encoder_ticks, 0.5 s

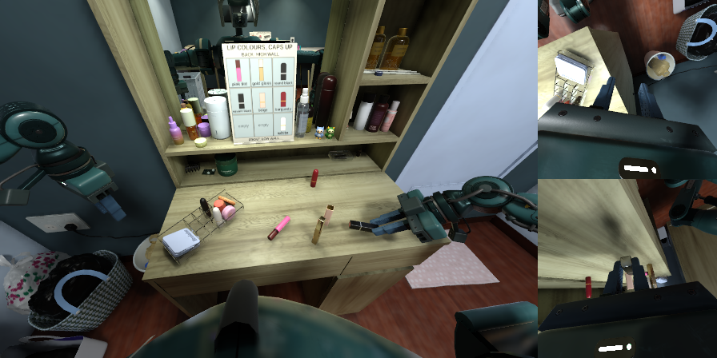R joints 104 99 -120 117 -60 54 111, 349 -326 805, 23 63 -74, -94 33 0, 18. L joints 87 68 -80 110 92 -98 11, 417 321 882, 0 0 -100, 52 85 0, 42. Torso joints 275. Base. Head -7 41. Camera 113 -10 1211, 75 -9 -66, -12 -99 0
3227,3174,682,3381,1371,2659,3316,18,3043,2817,1143,3305,3094,933,2176,42,275,0,0,2048,1970,2518

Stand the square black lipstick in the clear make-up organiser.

3269,3066,832,3535,1270,2680,3526,0,3043,2817,1143,3305,3094,933,2176,42,275,0,0,2048,1971,2517
